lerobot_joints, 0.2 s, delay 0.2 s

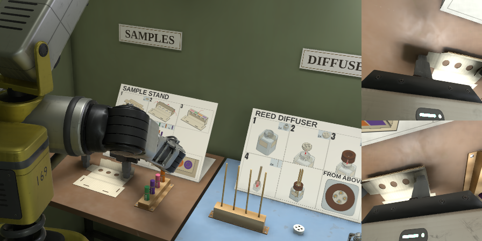R joints 50 15 -59 66 48 -88 58, 504 -104 16, 0 0 -100, -29 -96 0, 0. L joints 78 -1 -123 37 -70 61 -160, 554 66 12, 0 0 -100, -29 -96 0, 0. Torso joints 474. Base. Camera -652 -402 782, 91 8 -41, 11 -99 5
{"right_j1.pos": 49.5, "right_j2.pos": 15.0, "right_j3.pos": -59.2, "right_j4.pos": 66.1, "right_j5.pos": 47.9, "right_j6.pos": -88.2, "right_j7.pos": 57.6, "right_grip.pos": 0, "left_j1.pos": 77.8, "left_j2.pos": -0.8, "left_j3.pos": -123.0, "left_j4.pos": 37.0, "left_j5.pos": -70.2, "left_j6.pos": 60.8, "left_j7.pos": -160.5, "left_grip.pos": 0, "t1.pos": 473.8, "forward.pos": 0.0, "left.pos": 0.0, "turn_left.pos": 0.0}

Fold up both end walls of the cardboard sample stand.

{"right_j1.pos": 49.2, "right_j2.pos": 14.6, "right_j3.pos": -59.5, "right_j4.pos": 64.8, "right_j5.pos": 47.6, "right_j6.pos": -87.2, "right_j7.pos": 57.2, "right_grip.pos": 0, "left_j1.pos": 78.7, "left_j2.pos": -1.0, "left_j3.pos": -122.9, "left_j4.pos": 38.1, "left_j5.pos": -70.2, "left_j6.pos": 61.3, "left_j7.pos": -159.3, "left_grip.pos": 0, "t1.pos": 473.0, "forward.pos": 0.1, "left.pos": 0.0, "turn_left.pos": 0.0}
